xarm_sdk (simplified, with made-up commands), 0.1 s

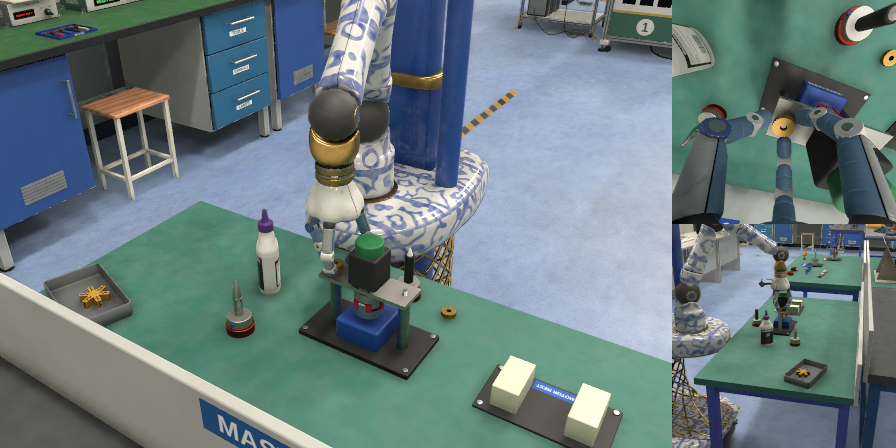R 446 180 133, 0 0 -100, 19 98 0, 31, tips 0 -24 146, 20 12 146, -21 12 146. Base. Camera 1182 668 715, -72 -48 -50, -55 84 -1
arm.set_servo_cartesian([445.7, 180.0, 133.3, -179.7, -0.1, 169.0])
arm.set_gripper_position(187)
arm.move_thumb(0.0, -23.5, 146.1)
arm.move_index(20.4, 11.7, 146.1)
arm.move_middle(-20.7, 12.0, 146.5)
base.move(0.0, 0.0, 0.0)

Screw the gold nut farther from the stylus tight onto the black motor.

arm.set_servo_cartesian([445.7, 180.0, 133.3, -179.7, -0.1, 169.5])
arm.set_gripper_position(197)
arm.move_thumb(0.0, -24.6, 146.8)
arm.move_index(21.4, 12.7, 146.1)
arm.move_middle(-21.7, 12.0, 146.4)
